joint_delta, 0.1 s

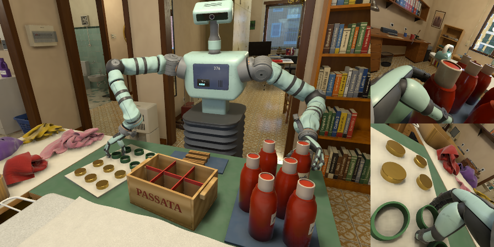R joints 84 64 -115 107 -157 83 -65, 464 -350 20, 1 0 -100, 53 -85 0, 53, tips 13 7 105, 18 72 105, 3 73 105. L joints -19 59 4 117 13 -27 136, 443 429 131, 73 -53 -42, -59 -81 0, 76, tips 12 5 105, 18 -84 106, 4 -84 106. Torso joints 282. Base. Camera 1214 334 534, -86 -37 -36, -38 92 -3

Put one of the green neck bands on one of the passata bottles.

R500500500500500500500492t500504500i500494500m500495500 L502498501502502491502490t500493500i500507500m500507500 B500500500
